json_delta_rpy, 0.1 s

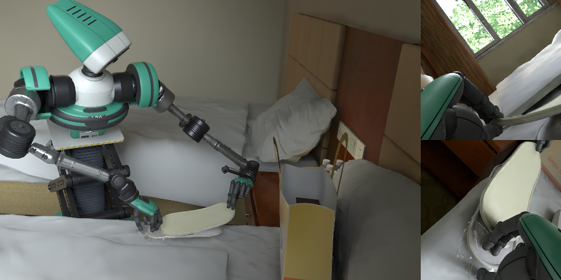R 502 71 19, -2 -3 -100, 36 93 -4, 24, tips 15 27 124, 24 66 125, 6 67 125, -10 40 66, -21 39 59. L 606 352 94, 47 -56 -68, -44 52 -73, 0, tips 15 -35 124, 23 -46 124, 6 -47 126, -10 -43 56, -22 -42 51. Camera 1709 -419 819, -81 49 -34, 50 86 5

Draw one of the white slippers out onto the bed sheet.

{"left": {"position": {"x": -1.4, "y": -2.2, "z": 8.2}, "rotation": {"roll": -0.3, "pitch": -0.2, "yaw": 0.6}}}
